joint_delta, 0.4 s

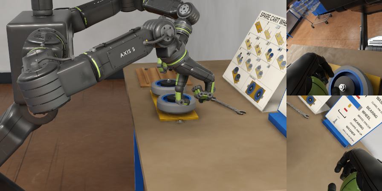R joints 85 87 -67 117 88 -70 16, 425 -364 120, 0 0 -100, 96 27 0, 13, tips 18 27 107, 17 67 107, 7 43 74, -10 40 66, -22 39 59. L joints 109 33 -110 87 144 -78 -88, 424 99 80, -1 0 -100, 67 75 -1, 11, tips 17 -28 106, 17 -66 108, 6 -44 74, -9 -40 66, -21 -39 59. Torso joints 331. Base. Camera 200 -1458 508, 8 95 -31, 100 -9 -2

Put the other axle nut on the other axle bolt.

R501495500500497497504501t499500499i500500500m500500500r500500500l500500500 L497501500496500496494501t501500500i500500500m500501500r500500499l499500499 B505504512
